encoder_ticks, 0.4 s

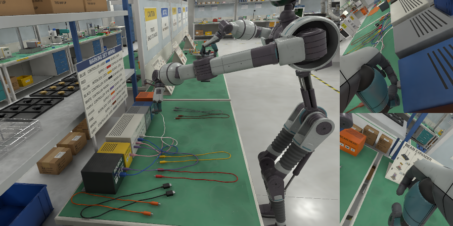R joints 135 106 -106 135 67 -73 41, 469 -495 312, 0 0 -100, 99 -17 0, 10, tips 24 37 133, 26 80 135, 9 54 93. L joints 94 -8 -99 40 66 -108 151, 807 -60 42, 3 4 -100, 20 -98 -3, 0, tips 21 -51 132, 29 -68 136, 9 -56 80. Torso joints 510. Base. Camera 502 1360 675, 14 -90 -40, -99 -13 -5
3582,3254,838,3581,2815,1219,2515,10,24,37,133,26,80,135,9,54,93,3122,1957,918,2498,2795,823,3763,0,21,-51,132,29,-68,136,9,-56,80,510,0,0,2048

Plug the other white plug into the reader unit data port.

3581,3249,835,3577,2814,1221,2517,10,24,37,133,26,80,135,9,54,93,3120,1937,919,2448,2785,832,3733,0,27,-68,122,32,-48,123,9,-56,79,510,0,0,2048
